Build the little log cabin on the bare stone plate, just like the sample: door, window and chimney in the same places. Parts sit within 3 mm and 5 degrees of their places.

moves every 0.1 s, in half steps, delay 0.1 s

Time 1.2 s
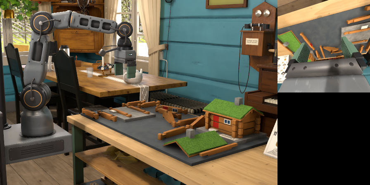C511 R485556643500600500447500585094e400500640

hold
B499500503
B496500510
B491500521
B486500532
B482499541
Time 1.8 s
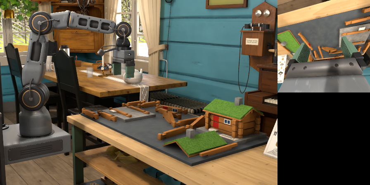C511 R482556646500600500443500582094e399500640

R500500502 B479499549
B476499556
B473498562
B469498569
R498498500 B467498573
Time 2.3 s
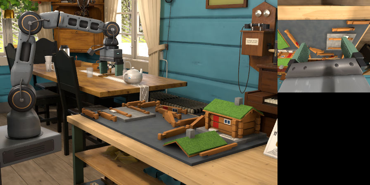C511 R467556660500600500427500569094e387500637

B466498576
B466497579
B465497580
B465497578
B466497575
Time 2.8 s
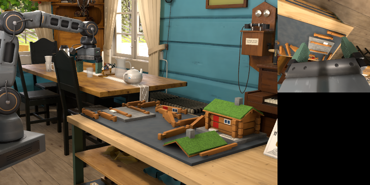C511 R440556673500600500410500544094e371500628

B468497572
B470498567
B472498562
B475498556
B478498549
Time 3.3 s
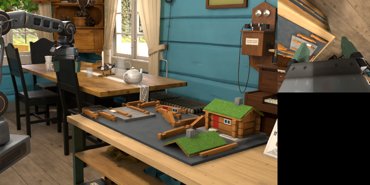C511 R414556678500600500402500519094e359500615

R502502500 B482499539
B486499531
B491499522
B495499513
R502500500 B498499503
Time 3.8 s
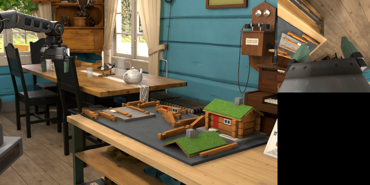C511 R402556677500600500400500507094e354500608

B500499493
B501499482
B500499470
B500499461
B500499451
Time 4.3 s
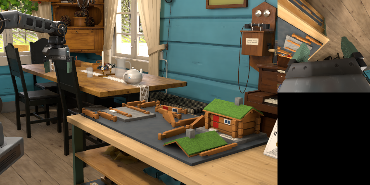C511 R408556673500600500401500513094e355500607

R502500500 B500499443
B500499437
B500499431
R500500500 B500499426
B499499423
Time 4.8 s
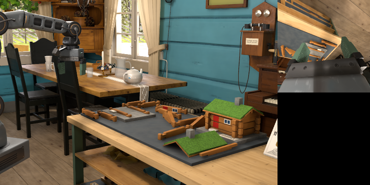C511 R428556657500600500407500536094e361500605

B499499421
B499499420
B500499421
B499499424
B499499429
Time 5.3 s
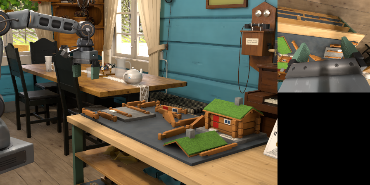C511 R446556630500600500421500562094e367500600

B499499433
B499499440
B499499448
B499499456
B499499465
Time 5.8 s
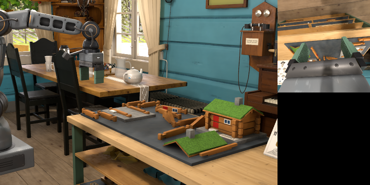C511 R454556606500600500438500578094e370500594

R500500502 B499499476
B500499487
R500500502 B502499496
B510499501
B523499503
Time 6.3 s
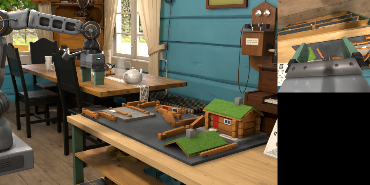C511 R456556599500600500443500582094e371500593

B537499506
B547500512
B555501512
B560501512
B561501509
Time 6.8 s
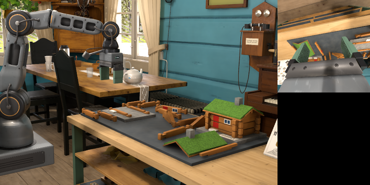C511 R475556611501600500444500583094e388500604

B559501508
B552502508
B544502507
B532502505
B519502502
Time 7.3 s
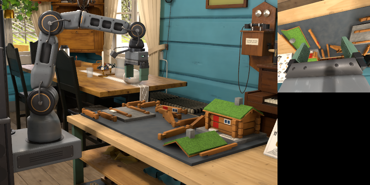C511 R499556629500600500443500582094e413500621

hold
hold
hold
hold
hold
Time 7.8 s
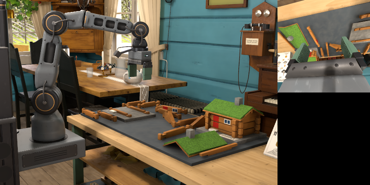C511 R501556631500600500442500582094e417500624

hold
hold
hold
B502500500
B507500501
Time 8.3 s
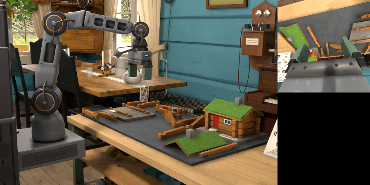C511 R501556631500600500442500582094e417500624

B512500501
B510500499
hold
hold
hold
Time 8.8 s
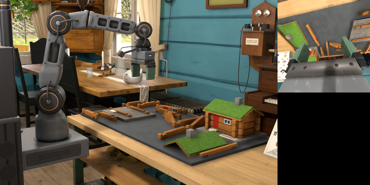C511 R504556633500600500443500582094e420500626

hold
R501512528500500498460 B500500500
R501522560502500496460
R502532584504498496460
R504538594504498496500
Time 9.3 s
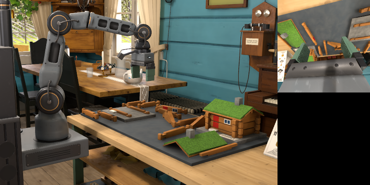C511 R504559639502600501443501582094e420500627

R504540600504500496500
R504540602504500494460
R502540602504498494460
R502540602504498496468
R504538602506498496500
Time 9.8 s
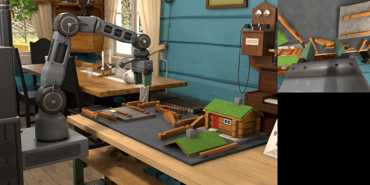C511 R505570669506600504441501581053e426502633

R506538602506500494500
R504540602504500494500
R504540602504498494500
R504540602506498494500
R504538602506498494500
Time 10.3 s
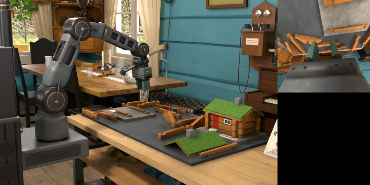C511 R506581697511599508441500580034e435506644

R506538602504498494500
R506540602504500494500
R504540602504500494500
R504540602506498494500
R506540600
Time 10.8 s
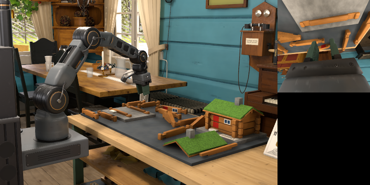C511 R507592725516598511440501580034e442516660

R506540600504498496500
R506540602506498494500
R504536596506500494500
R504530578504500494500
R503522556
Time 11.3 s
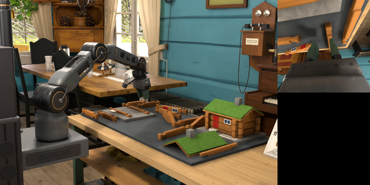C511 R508602751520597515439500579034e448534677

R503510530
hold
hold
R500500498
hold
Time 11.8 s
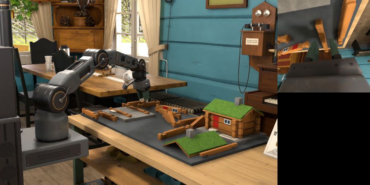C511 R509604757521597516439500579034e449542682

hold
R510516502
R520532506
R520538508
R514530508
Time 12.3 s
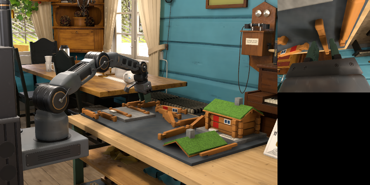C511 R511609758521597516439500579034e450545683

R510526508
R510524508
R506516506
hold
hold
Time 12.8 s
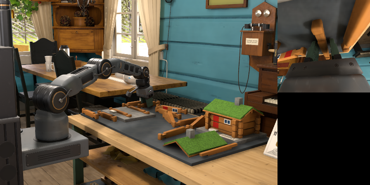C511 R514615760521597516439500579034e453553685

R500498500502500500466
hold
hold
hold
hold
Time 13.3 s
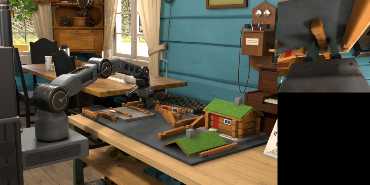C511 R514614760521596517439499579033e453553685

hold
hold
hold
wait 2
R498468494
R496438484
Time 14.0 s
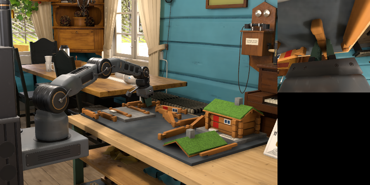C511 R514614760521596517439499579017e453553685

R489438456
R482460426500502500500
R474476405
R472486397498502500500
R471496395
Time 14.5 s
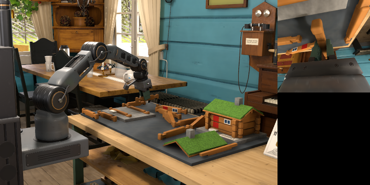C511 R510602745522596517440499580017e447530674

R473500395498504502500
R473502395
R473500395
R473498395498502500500
R472498399498504500500
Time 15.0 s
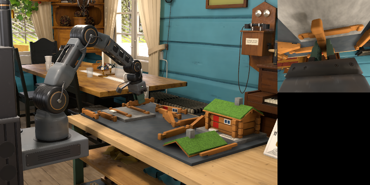C511 R502601717522596516441500581017e439513656

R478512419
R485528444
R493526470
hold
hold
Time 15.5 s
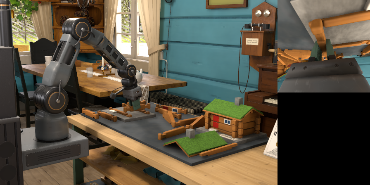C511 R497605698522596515443500582017e433507647

hold
R500508502
R500516502
R500518502
R500516500
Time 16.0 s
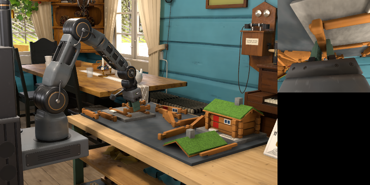C511 R497607698522596515443500582017e434507648

R500514500
R500514500
R500510500
hold
hold
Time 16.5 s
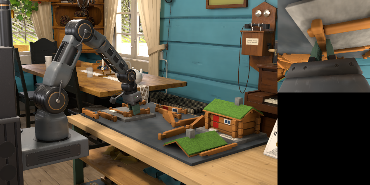C511 R497611698522596515443500582017e436508649

R500502500500502500512
hold
hold
hold
hold
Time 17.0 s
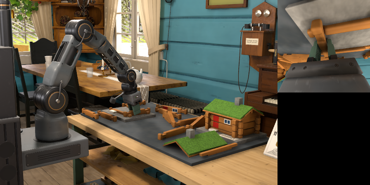C511 R497611698522596515443500582027e436508649

hold
R500482500
R500452500
R486440502500508502500
R464452507498526504500
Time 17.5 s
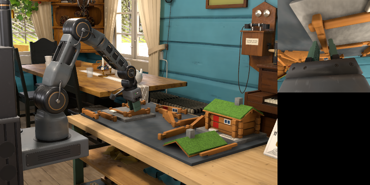C511 R496604698522596515444500583029e434507647

R444476511496542506500
R432496512496552508500
R426508512498554510500
R424510514498556510500
R426508514498556510500
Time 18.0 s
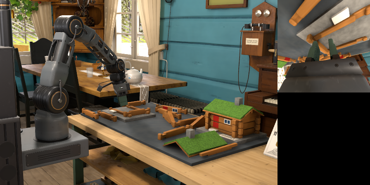C511 R479601701519598503483500599029e426504646

R426508514500556510500
R424508514502558510500
R424508514504558510500
R426510516504556510500
R426508516504556510500
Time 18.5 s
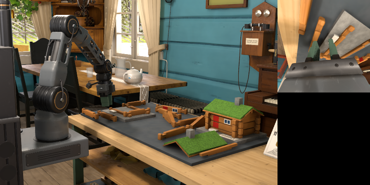C511 R460603705511599497531500595029e421504647

R424508516506556508500
R424508516508556506500
R432508516506550506500
R444506513506542506500
R464504507504528504500
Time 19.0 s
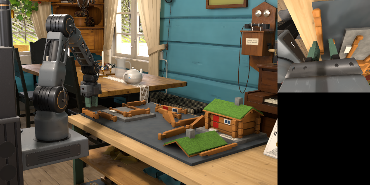C511 R438605710502600499576499564029e416503648

R484502504502512502500
hold
hold
hold
R506522494
R512544488
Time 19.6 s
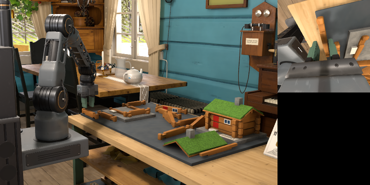C511 R435606711501600500582500557029e415503648

R512550488
R506540492
R502522494
hold
R500500500
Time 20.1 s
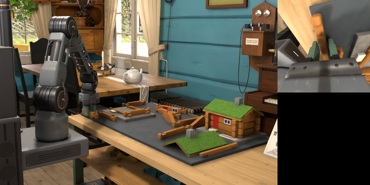C511 R437616708500600500582500557029e418505653

R500500500500500500471
hold
R500500500
hold
hold
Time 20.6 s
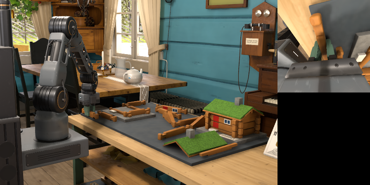C511 R437616708500600500582500557018e418505653

hold
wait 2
R500468500
R504438502500496500500
R516436508500482500500
R532454517500466500500
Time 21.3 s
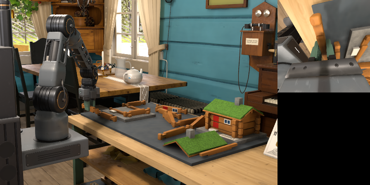C511 R438608709501600500580499560017e416503649

R543476525500452500500
R547492527500446500500
R549500527500444500500
R549502527500442500500
R549500527500442500500
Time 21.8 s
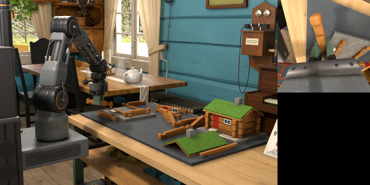C511 R449603715500600500549500587017e420505651

R549500527500442500500
R549500527500442500500
R549500527500444498500
R549498527500444498500
R549496527500442500500
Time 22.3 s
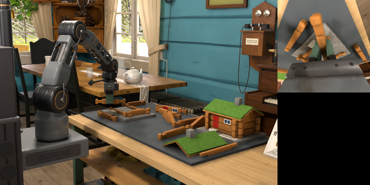C511 R464603723500600500491500600017e427509659

R549494527500442500500
R547498527502444500500
R536514521502456500500
R524530513500472500500
R512524506500486498500
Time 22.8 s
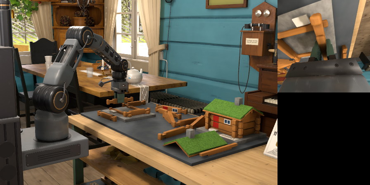C511 R475605729500600500446500584017e434515665

hold
hold
hold
hold
R500508498
R500514498
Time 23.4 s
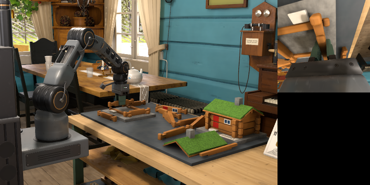C511 R476607730501600500443500582017e435517667

R500518498
R500516500
R500516500
R500514500
hold
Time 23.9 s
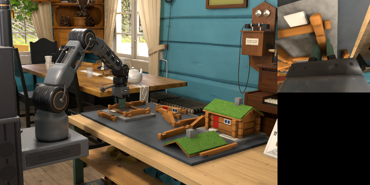C511 R476611729501600500443500582017e436518668

R500502500
hold
hold
R500500500500500500517
hold
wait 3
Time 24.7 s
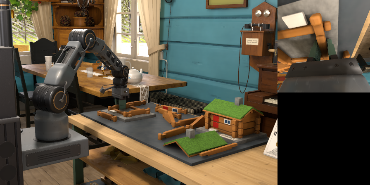C511 R476612729501600500443500582028e436519669

hold
R502482498
R504448498
R520434484
R545448463
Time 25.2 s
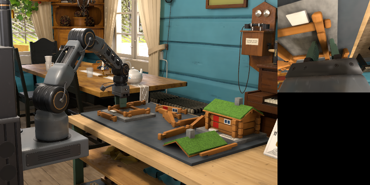C511 R477607729501600501443500582034e435517667

R569470444
R582486434500502500500
R584496430
R584500430
R586498430
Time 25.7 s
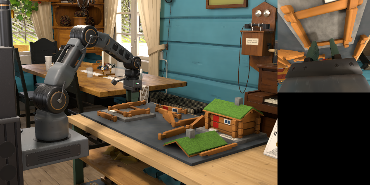C511 R495599714501600501444500583034e440514659

R586498430
R586498430500502500500
R586498430
R586498430
R586500430
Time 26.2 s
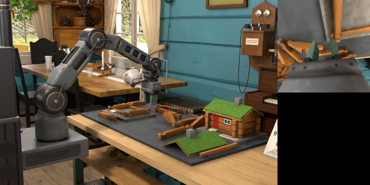C511 R518598695500600501444499583034e451518652

R586500430
R586502430498502500500
R584504430
R586506430
R573518440
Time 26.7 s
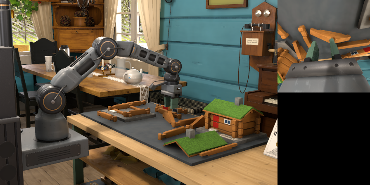C511 R541599675500600500445500584034e465528647

R551540459
R527540479
R510520492
hold
hold
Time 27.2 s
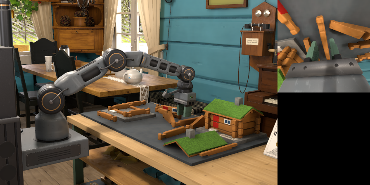C511 R553605665500600500445500584034e473538643

hold
hold
R504524504
R508546508
R510552508
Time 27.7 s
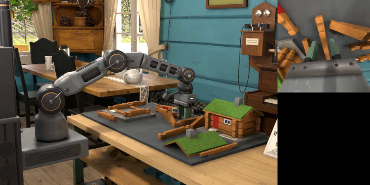C511 R554609666500600500445500584034e474539644

R508540504
R504522502
hold
R500500500
R500500500500500500466
hold
